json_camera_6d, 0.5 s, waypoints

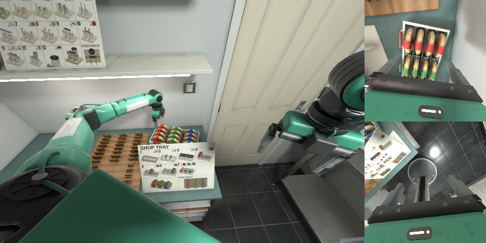R 271 92 320, 0 73 68, 90 30 -32, 110. L -163 0 896, 0 73 69, 20 -67 71, 110. Base. Head 26 43. Camera 811, 0 -73 -68
{"right": {"position": [0.271, 0.092, 0.320], "rotation": [0.440, -0.613, 0.656, 0.898, 0.300, -0.322], "gripper": 0.110}, "left": {"position": [-0.163, 0.000, 0.896], "rotation": [-0.981, -0.132, 0.144, 0.195, -0.673, 0.714], "gripper": 0.110}, "base": [0.000, 0.000, 0.000], "head": [0.455, 0.750]}

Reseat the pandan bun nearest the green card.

{"done": true}
